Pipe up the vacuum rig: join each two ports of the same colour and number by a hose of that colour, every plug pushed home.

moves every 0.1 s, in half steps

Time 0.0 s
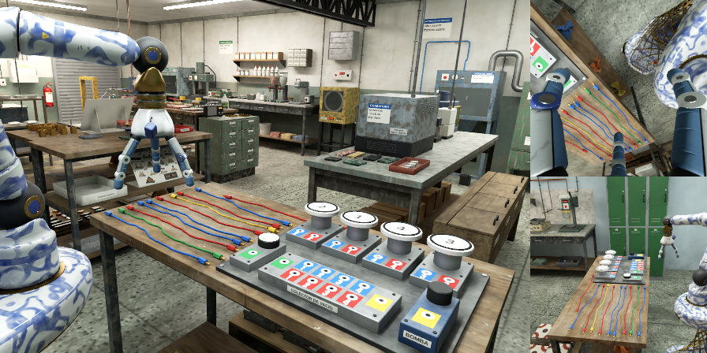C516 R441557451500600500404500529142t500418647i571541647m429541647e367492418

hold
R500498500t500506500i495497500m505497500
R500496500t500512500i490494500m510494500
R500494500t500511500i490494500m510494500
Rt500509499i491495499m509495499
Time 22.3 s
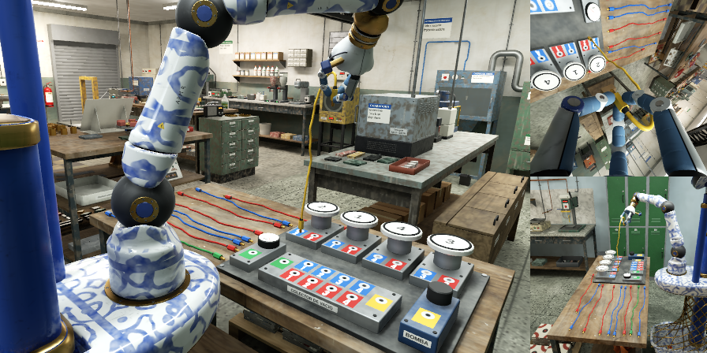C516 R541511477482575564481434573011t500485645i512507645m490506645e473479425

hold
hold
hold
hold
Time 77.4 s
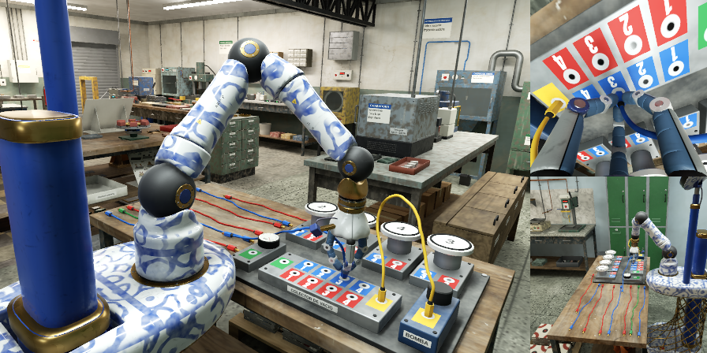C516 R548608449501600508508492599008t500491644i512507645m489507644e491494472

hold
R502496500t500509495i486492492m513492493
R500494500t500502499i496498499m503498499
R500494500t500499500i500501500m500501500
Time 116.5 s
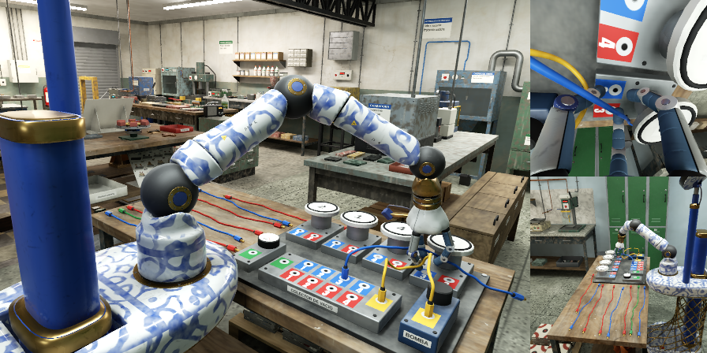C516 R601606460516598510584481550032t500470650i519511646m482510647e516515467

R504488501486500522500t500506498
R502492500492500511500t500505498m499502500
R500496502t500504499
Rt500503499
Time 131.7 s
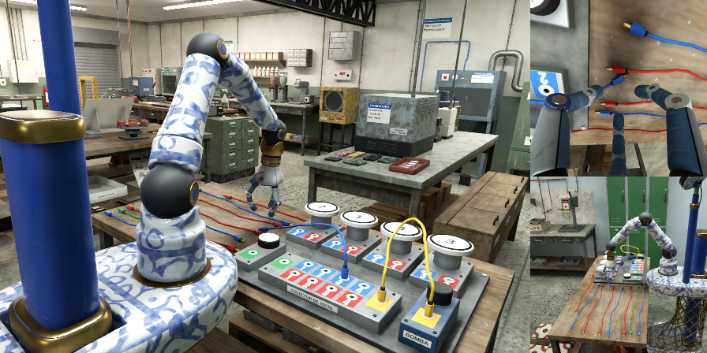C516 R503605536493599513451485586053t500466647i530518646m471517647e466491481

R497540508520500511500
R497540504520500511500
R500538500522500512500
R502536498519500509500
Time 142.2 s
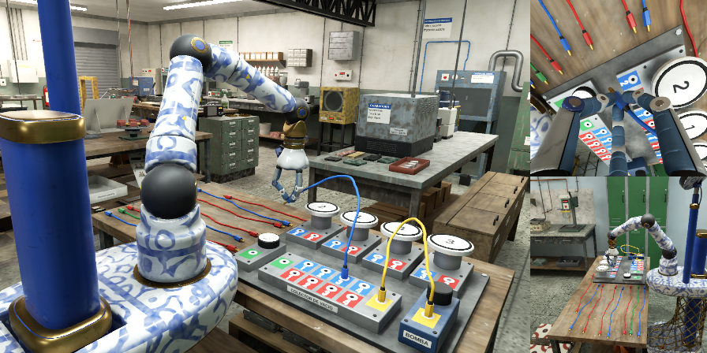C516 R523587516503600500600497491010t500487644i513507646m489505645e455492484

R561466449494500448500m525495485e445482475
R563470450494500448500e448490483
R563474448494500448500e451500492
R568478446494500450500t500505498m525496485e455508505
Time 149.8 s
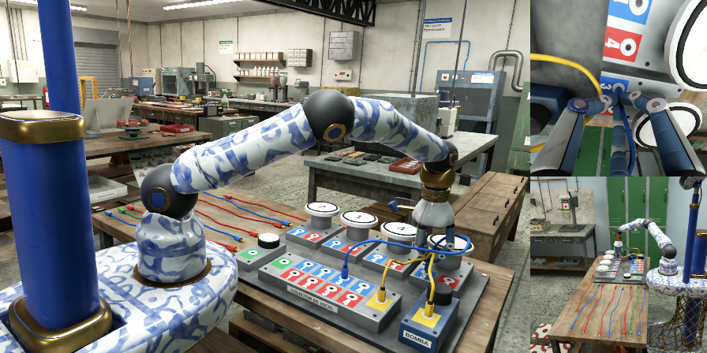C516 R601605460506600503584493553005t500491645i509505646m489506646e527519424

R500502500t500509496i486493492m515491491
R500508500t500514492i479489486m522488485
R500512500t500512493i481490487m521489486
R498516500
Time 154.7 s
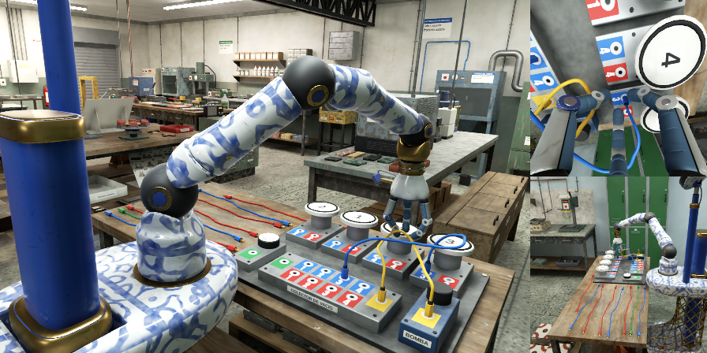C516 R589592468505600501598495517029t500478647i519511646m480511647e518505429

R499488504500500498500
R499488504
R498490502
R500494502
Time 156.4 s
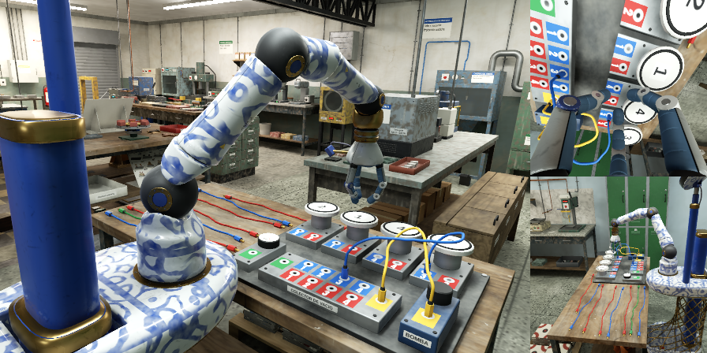C516 R563578488502600501579498561029t500478647i519511646m480511647e506493433

R429520537497448504500
R431524535497448506500
R436528534497448506500e505504505
R436530532497448504500e507506507
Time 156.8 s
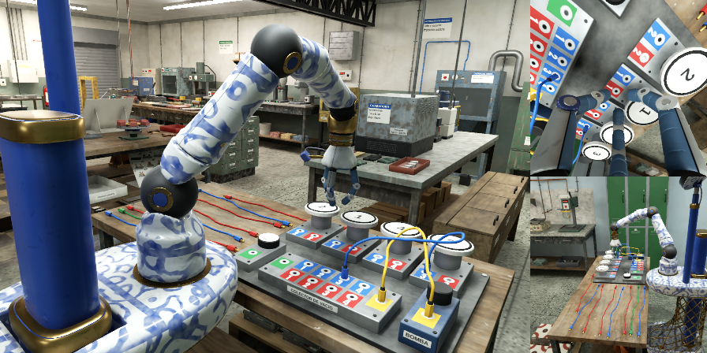C516 R548583496500600499550501587029t500478647i519511646m480511647e504491435

R436530532496448501500e506506511
R438530532496448501500
R438532534496448501500
R438532534498448502500
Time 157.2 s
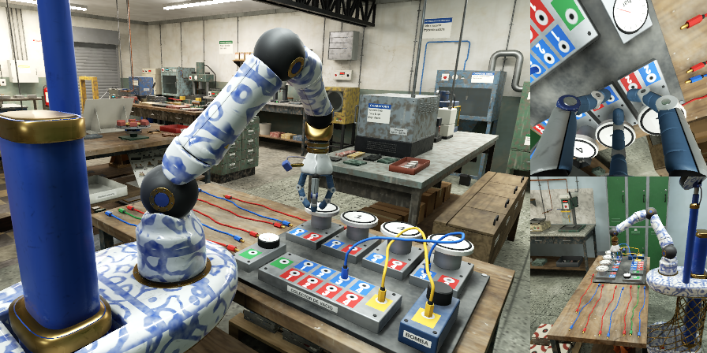C516 R535590503500600495514505599029t500478647i519511646m480511647e505493438

R435534536496448501500
R435534538496448501500
R433534540496448501500
R430536541498448500500e514520541
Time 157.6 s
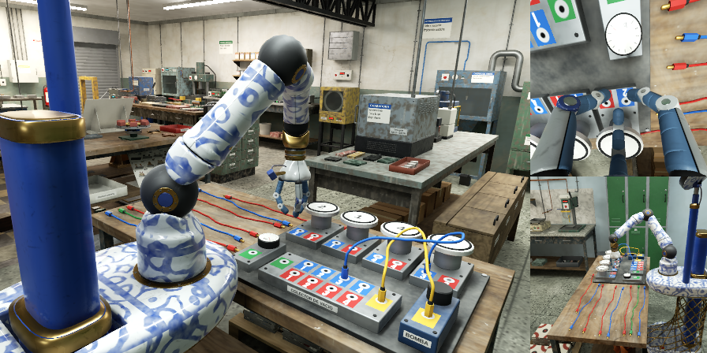C516 R521597511502600492476508597029t500478647i519511646m480511647e507495445

R428536543498450500500e513522547
R428538545498452500500e509524554
R425542549498454498500e504526563
R425542549498456498500e499530567
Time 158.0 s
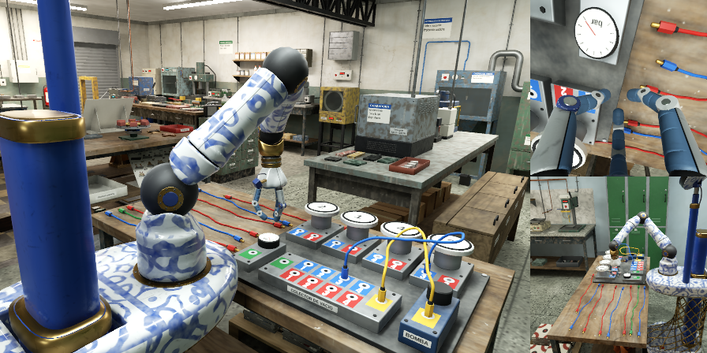C516 R506605521506599492443510582029t500478647i519511646m480511647e509500457

R434538544498466498500e496530562
R446534536498476500500
R464528522500486500500
R480522513
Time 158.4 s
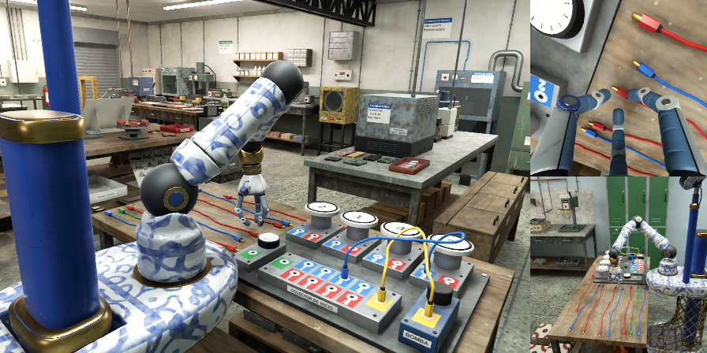C516 R494613528508599491428512569029t500478647i519511646m480511647e508506468

hold
R498502502
hold
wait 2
B499500500
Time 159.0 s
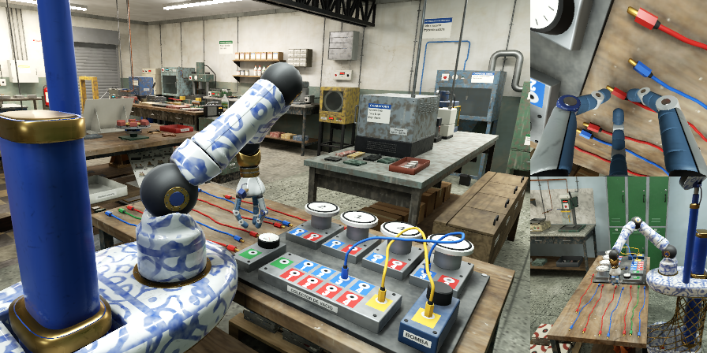C516 R493614529508599492428512569029t500478647i519511646m480511647e508507470

B497500500
hold
hold
hold
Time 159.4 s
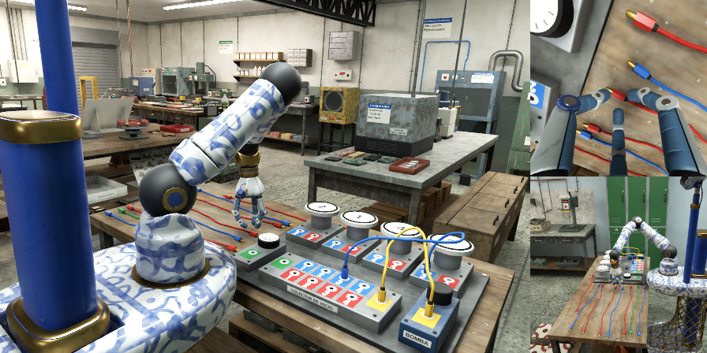C516 R493614528508599492428512569029t500478647i519511646m480511647e508507469

R504504503
R506510503
R507514505
R507516505
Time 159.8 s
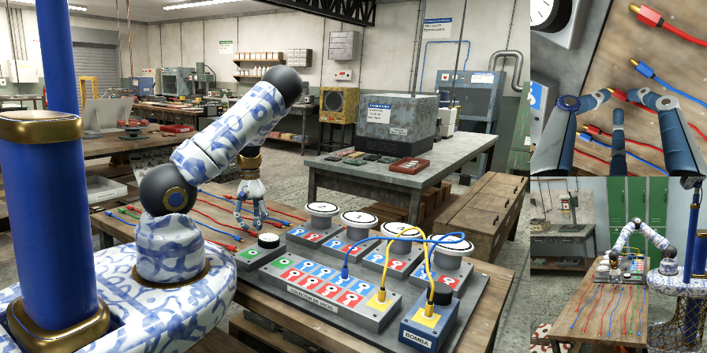C516 R494617529508599492428512569029t500478647i519511646m480511647e508508470

R505518505
R504518503
R502518502
R500518500
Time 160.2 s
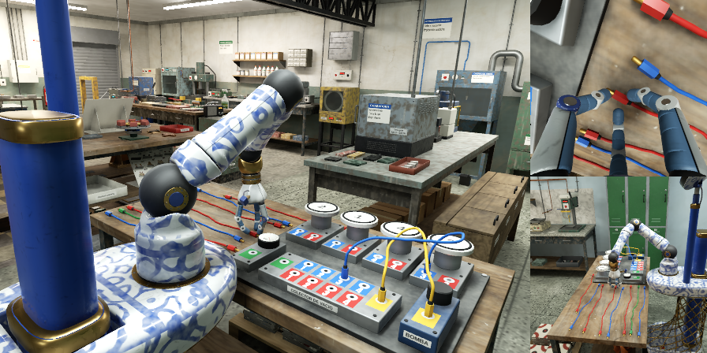C516 R495621530508599492428512569029t500478647i519511646m480511647e509510472

R500516500
R500512500
R500508500
R500506500
R500506500
hold
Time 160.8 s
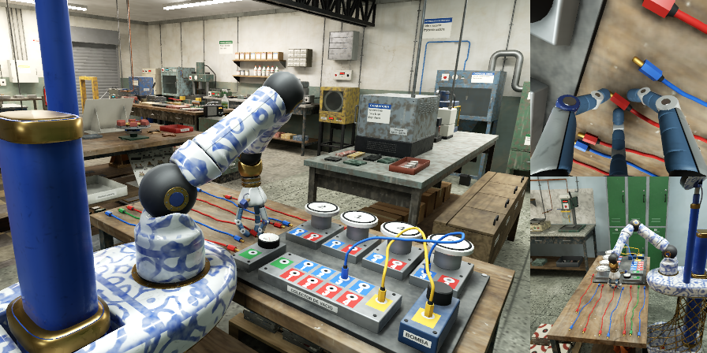C516 R495622530509599492428512569029t500477647i519511646m481511647e509512473

hold
R500504500i496498500m505498500
R500502500
Ri496498500m505498500
Ri496497500m505497500
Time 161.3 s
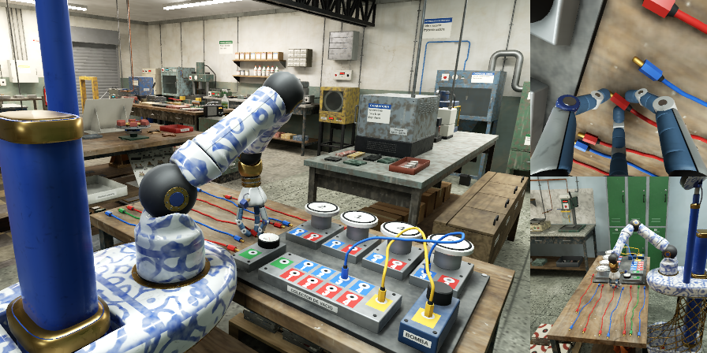C516 R495622530509599492428512569023t500477647i516510647m485509647e509512473

Ri496497500m505497500
Ri501500500m505497500
Rt500503499i497498498m503498498
R500502500498500500500t500504498i495498497m504498497
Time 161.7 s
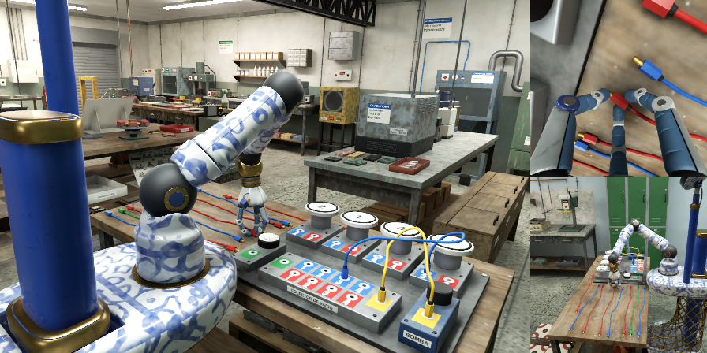C516 R495622530509599492428512569021t500477647i516509647m487507647e509512473

R498502502489500490500
R495500503478500476500
R493498505467498466500
R493498507462500459500e437536589
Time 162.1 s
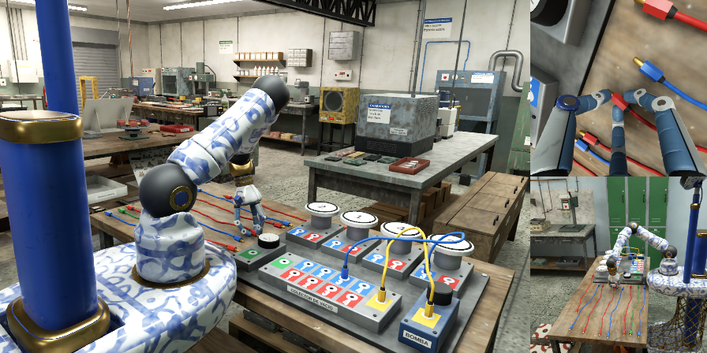C516 R494622530526593475432536564019t500479646i515508646m487507646e502514483

R493500507460500457500t500502500e432552592
R491500507461500455500e427560587
R493500505464498460500
R493500503469500467500
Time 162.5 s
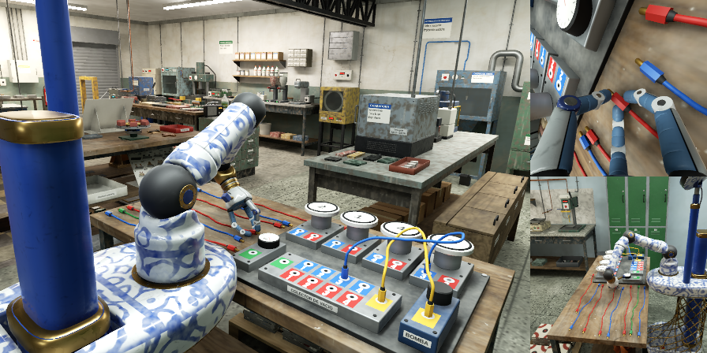C516 R494621531550572452448569549018t500480646i515508646m487507646e488525500

R498500502481500481500
hold
hold
hold
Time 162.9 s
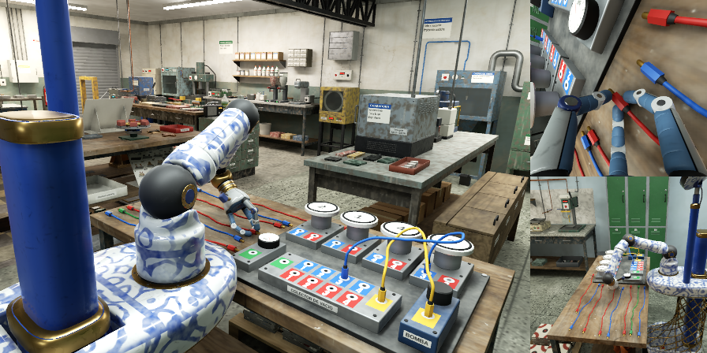C516 R494621531554566448452575545017t500481646i514508646m487506646e484529504

hold
R500496500t500504498i492496496m508496496
R500492500t500509496i486492493m514493492
R500488500t500512494i482490490m518491489
R500482500i483492490
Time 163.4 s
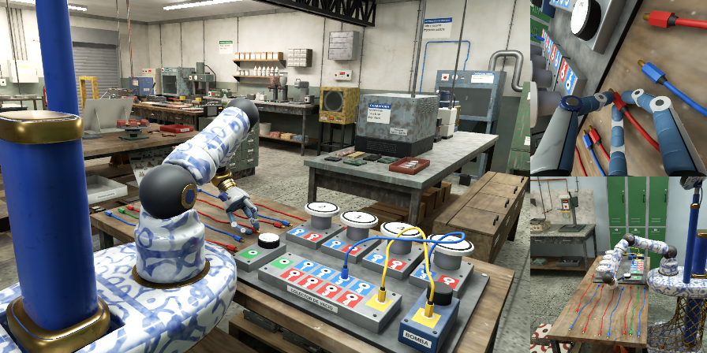C516 R494620531554566448452575546012t500485644i513506645m488504645e484528504

R500476500t500508496
R500476498m518494490
R500484498t500507497i483493491
R500494500
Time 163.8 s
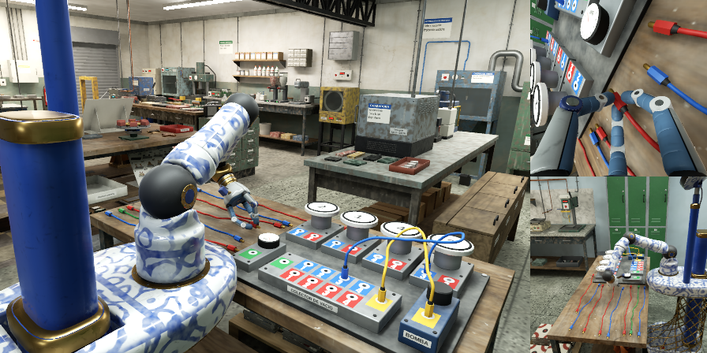C516 R494616531554566448452575546011t500485644i512505645m489504645e484525503

Ri483494491
Ri482494490
hold
R502494498t500513493i475490483m525490482
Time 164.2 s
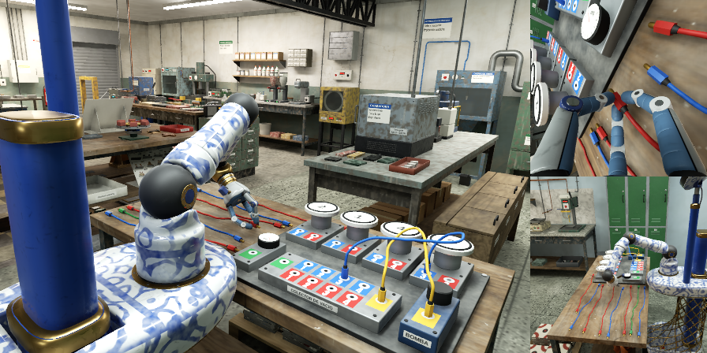C516 R494616531554566448452575546011t500485644i512506645m489504645e484525503

R505486495t500514493i474489482m527489481
R514472486t500514492i474489481m528489480
R526458476
R540440464506502503500i474489482e533440449
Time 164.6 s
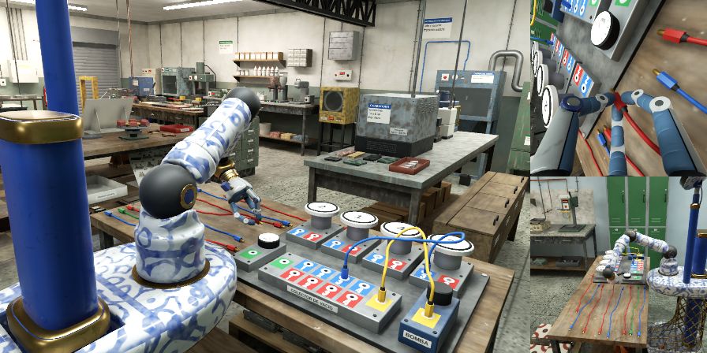C516 R497610528554566449452575546010t500486643i512506644m489504645e485520499

R552426454513504510500t500513493m528490480
R565420448520504515500
R570418445525500520500
R572420445531494523500
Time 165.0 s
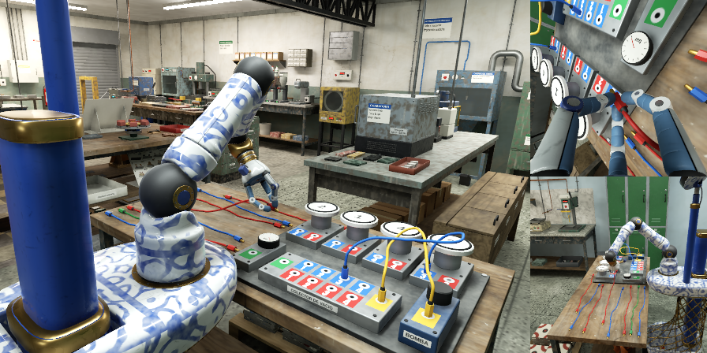C516 R509594518546578458445562556010t500486643i512506644m489504645e493501478

R572424445532488526500
R574428447534488528500
R575432451534488530500i473489481e473446366
R579434452536490530500m529490480e477466383
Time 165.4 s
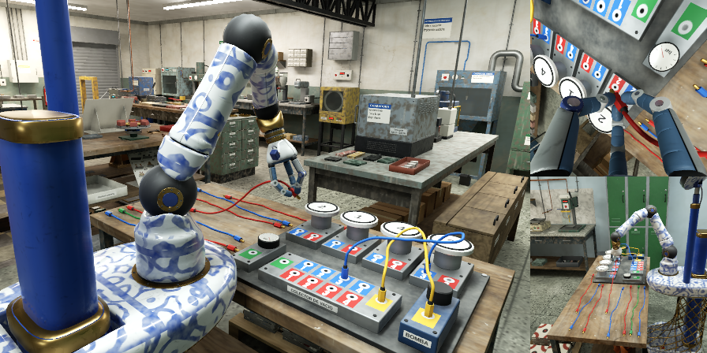C516 R524580508531593483430535562010t500486643i512506644m489504645e489484448

R581438452533494532500
R585440453531500533500
R589444454531506535500
R593448454529514535500t500512494m529490479
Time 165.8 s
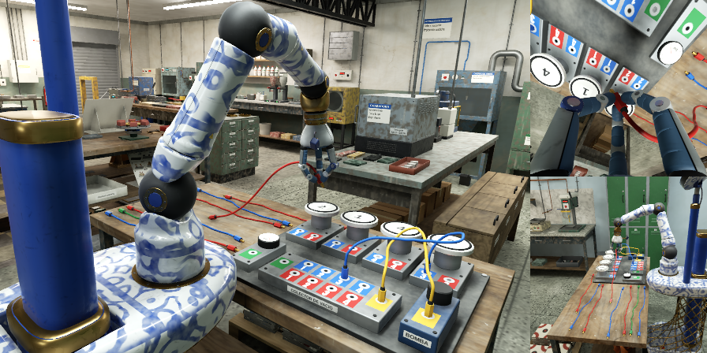C516 R540567499509599506425502566010t500486643i512506644m489504645e491484430

R592454456525522534500
R590464458521530532500
R587474462520536528500
R585484463518542523500
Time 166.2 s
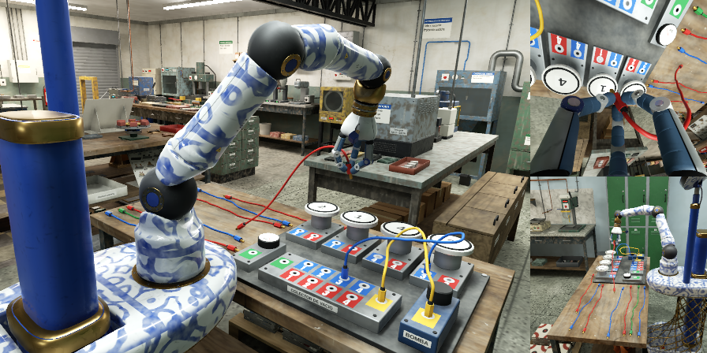C516 R559558491490597524442474578010t500486643i512506644m489504645e504493422

R581494465515546521500t500511494i472490480m530491479e548544479
R577508466514550516500
R572522467514550512500
R562534470515550509500m530490478
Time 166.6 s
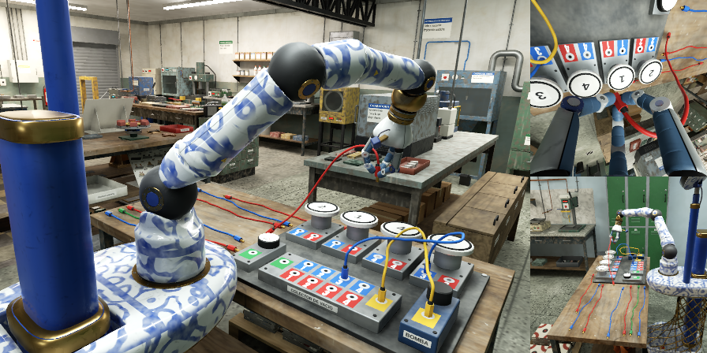C516 R575559484489591539476460588010t500486643i512506644m489505645e512501417

R554548470513552506500
R539562470512554502500
R529570472511552498500
R519580473511552496500t500510495
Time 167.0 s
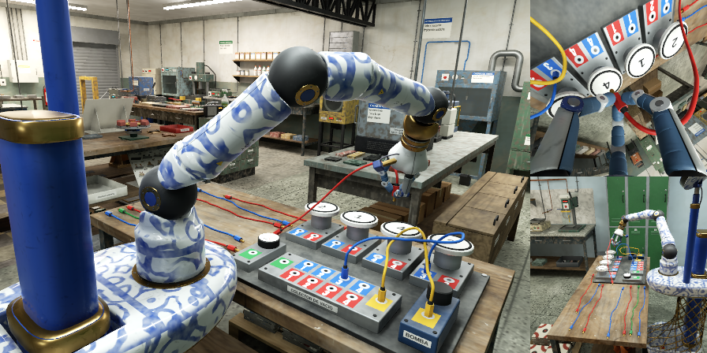C516 R585572478503587549511451587010t500486643i512506644m489505645e512502410

R510588473513550494500i471490480
R505596472513544494500
R500600476511538492500m531491478
R499596482510528491500
